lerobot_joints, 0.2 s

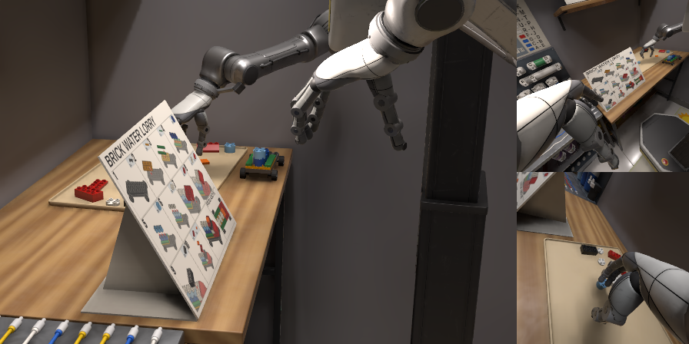R joints 20 53 -55 116 38 -44 12, 517 -200 85, 0 -1 -100, 64 76 -1, 51, tips 13 17 134, 26 85 135, 7 85 135, -11 44 71. L joints -56 20 83 136 117 -103 -27, 30 500 345, -7 -33 -94, -98 19 0, 104, tips 9 10 133, 25 -112 135, 6 -113 135, -11 -113 131. Torso joints 873. Base. Camera -87 1430 578, 24 -92 -30, -97 -26 2
{"right_j1.pos": 19.7, "right_j2.pos": 53.5, "right_j3.pos": -54.7, "right_j4.pos": 115.7, "right_j5.pos": 37.9, "right_j6.pos": -44.4, "right_j7.pos": 12.1, "right_grip.pos": 50, "right_thumb_x.pos": 13.1, "right_thumb_y.pos": 17.1, "right_thumb_z.pos": 133.5, "right_index_x.pos": 25.9, "right_index_y.pos": 84.8, "right_index_z.pos": 135.2, "right_middle_x.pos": 7.0, "right_middle_y.pos": 84.5, "right_middle_z.pos": 134.6, "right_ring_x.pos": -10.6, "right_ring_y.pos": 43.6, "right_ring_z.pos": 71.0, "left_j1.pos": -56.5, "left_j2.pos": 19.7, "left_j3.pos": 83.4, "left_j4.pos": 135.6, "left_j5.pos": 117.3, "left_j6.pos": -103.4, "left_j7.pos": -26.8, "left_grip.pos": 100, "left_thumb_x.pos": 8.8, "left_thumb_y.pos": 9.9, "left_thumb_z.pos": 133.1, "left_index_x.pos": 24.9, "left_index_y.pos": -112.5, "left_index_z.pos": 134.8, "left_middle_x.pos": 6.5, "left_middle_y.pos": -112.6, "left_middle_z.pos": 135.3, "left_ring_x.pos": -11.4, "left_ring_y.pos": -113.2, "left_ring_z.pos": 131.3, "t1.pos": 872.7, "forward.pos": 0.0, "left.pos": 0.0, "turn_left.pos": 0.0}

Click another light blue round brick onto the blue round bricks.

{"right_j1.pos": 31.2, "right_j2.pos": 53.1, "right_j3.pos": -62.7, "right_j4.pos": 108.3, "right_j5.pos": 55.5, "right_j6.pos": -39.0, "right_j7.pos": -6.1, "right_grip.pos": 49, "right_thumb_x.pos": 12.8, "right_thumb_y.pos": 17.1, "right_thumb_z.pos": 133.5, "right_index_x.pos": 25.9, "right_index_y.pos": 85.0, "right_index_z.pos": 135.2, "right_middle_x.pos": 7.0, "right_middle_y.pos": 83.9, "right_middle_z.pos": 134.6, "right_ring_x.pos": -10.6, "right_ring_y.pos": 43.9, "right_ring_z.pos": 70.3, "left_j1.pos": -56.5, "left_j2.pos": 19.7, "left_j3.pos": 83.4, "left_j4.pos": 135.5, "left_j5.pos": 117.4, "left_j6.pos": -103.5, "left_j7.pos": -26.9, "left_grip.pos": 100, "left_thumb_x.pos": 8.8, "left_thumb_y.pos": 9.9, "left_thumb_z.pos": 133.1, "left_index_x.pos": 24.9, "left_index_y.pos": -112.5, "left_index_z.pos": 134.8, "left_middle_x.pos": 6.5, "left_middle_y.pos": -112.6, "left_middle_z.pos": 135.3, "left_ring_x.pos": -11.4, "left_ring_y.pos": -113.2, "left_ring_z.pos": 131.3, "t1.pos": 872.7, "forward.pos": 0.1, "left.pos": 0.0, "turn_left.pos": 0.0}
